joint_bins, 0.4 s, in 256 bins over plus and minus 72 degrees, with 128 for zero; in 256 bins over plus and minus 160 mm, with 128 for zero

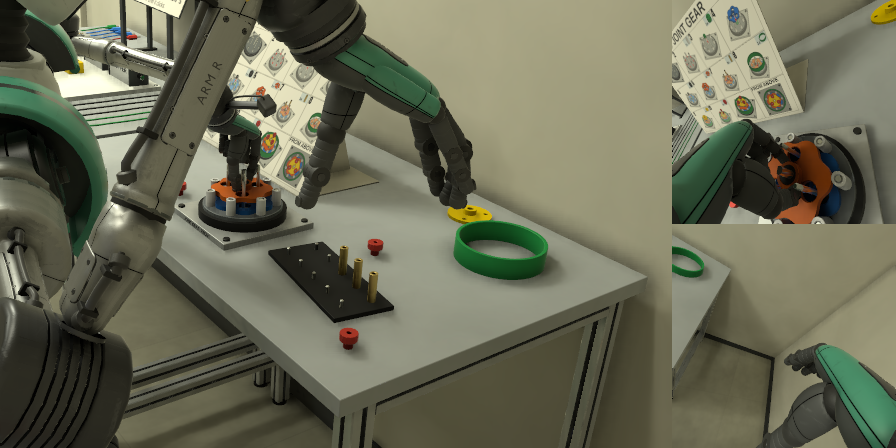R joints 20 81 45 116 92 -111 21, 342 -415 1213, 0 0 -100, 100 0 0, 96, tips 15 -12 123, 21 106 124, 4 106 125, -13 107 122, -28 104 102. L joints 71 82 -69 137 46 -96 102, 411 325 926, 1 0 -100, -66 -75 -1, 17, tips 15 -24 124, 15 -68 126, 7 -45 63, -10 -43 56, -22 -42 51. Torso joints 236. Base. Camera 88 -1000 1469, 32 85 -41, 94 -32 7

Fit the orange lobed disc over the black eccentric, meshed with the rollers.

128 128 128 128 128 128 128 255 128 128 128 128 128 128 128 128 128 128 128 128 128 128 128 128 128 128 128 128 128 128 75 127 142 129 127 112 130 128 128 131 128 128 131 128 130 130 128 128 128 128
